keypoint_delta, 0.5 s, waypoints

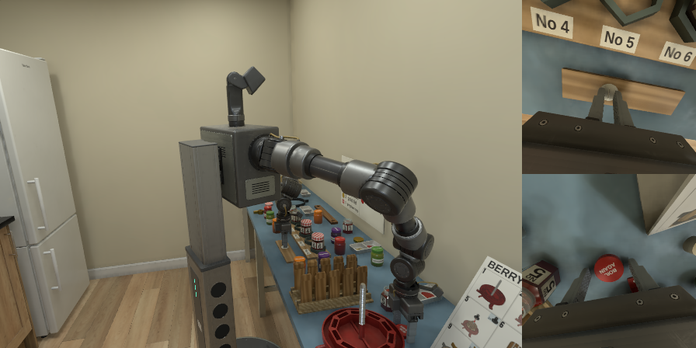R 392 676 789, 0 100 0, 6 0 -100, 68. L 81 664 1363, 0 100 0, 15 0 -99, 16. Base. Camera 692, -1 22 97, 100 5 0

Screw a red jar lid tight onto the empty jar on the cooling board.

R500500500502501468498501532 L500500500498500516503500484 B500500500
